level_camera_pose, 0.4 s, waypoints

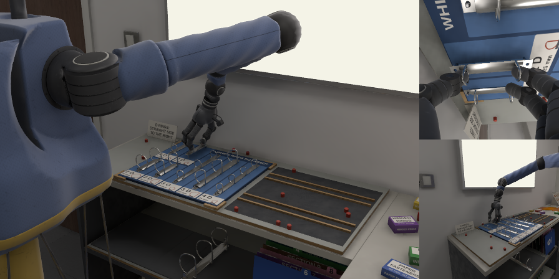R -62 751 1889, -29 94 20, -67 -5 -74, 62, tips 0 -44 176, 15 43 174, -15 38 175. Base. Camera 1599, 0 36 93, 100 1 0
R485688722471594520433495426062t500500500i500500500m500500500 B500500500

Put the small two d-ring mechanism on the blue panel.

R485689722472594521432496427047t500505499i500495499
